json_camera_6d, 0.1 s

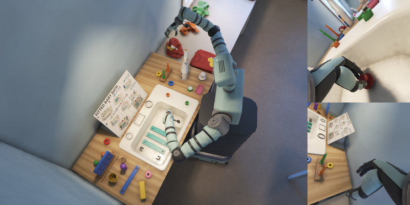R 140 -516 1625, 8 47 88, -98 20 -2, 50, tips 12 8 105, 18 71 106, 3 71 105. L 128 114 1708, 8 46 89, 2 89 -46, 13, tips 13 -25 104, 18 -52 105, 3 -49 105. Base. Camera 1597, -8 -47 -88
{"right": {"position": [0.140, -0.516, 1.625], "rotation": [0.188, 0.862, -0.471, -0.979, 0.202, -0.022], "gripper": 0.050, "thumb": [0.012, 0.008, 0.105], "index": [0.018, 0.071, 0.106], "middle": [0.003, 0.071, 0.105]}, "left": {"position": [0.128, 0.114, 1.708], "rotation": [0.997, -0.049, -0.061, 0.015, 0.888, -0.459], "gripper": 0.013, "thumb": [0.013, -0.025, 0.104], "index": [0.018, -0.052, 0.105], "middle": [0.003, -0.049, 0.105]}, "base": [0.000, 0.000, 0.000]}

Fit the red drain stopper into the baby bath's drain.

{"right": {"position": [0.139, -0.516, 1.625], "rotation": [0.188, 0.861, -0.472, -0.979, 0.202, -0.021], "gripper": 0.050, "thumb": [0.012, 0.008, 0.105], "index": [0.018, 0.071, 0.106], "middle": [0.003, 0.071, 0.105]}, "left": {"position": [0.128, 0.116, 1.712], "rotation": [0.997, -0.049, -0.061, 0.015, 0.888, -0.460], "gripper": 0.000, "thumb": [0.013, -0.034, 0.102], "index": [0.017, -0.046, 0.104], "middle": [0.004, -0.046, 0.104]}, "base": [0.000, 0.000, 0.000]}
